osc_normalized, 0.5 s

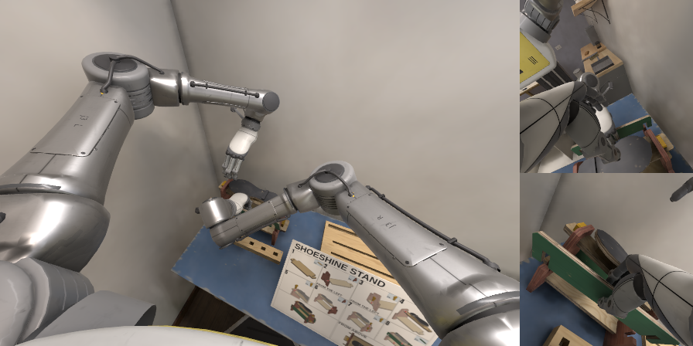R 513 174 164, 9 -16 -98, 98 -17 12, 4, tips 17 39 133, 25 59 135, 6 59 135, -10 58 131. L 577 204 369, 3 16 -99, 98 -19 0, 83, tips 11 -1 134, 25 -101 135, 6 -101 135, -11 -101 132. Base. Camera 137 20 804, 69 14 -71, 20 -98 0

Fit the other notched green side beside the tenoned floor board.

[-0.009, -0.034, -0.024, 0.021, 0.094, -0.002, 1.00, 0.000, 0.000, 0.000, 0.000, 0.000, 0.000, 0.000, 0.000, 0.000, 0.000, 0.000, 0.000, 0.000, 0.000, 0.000, 0.000, 0.000, 0.000, -0.61, 0.000, 0.000, 0.000, 0.000, 0.000, 0.000, 0.000, 0.000, 0.000, 0.000, 0.000, 0.000, 0.000, 0.000, 0.000]
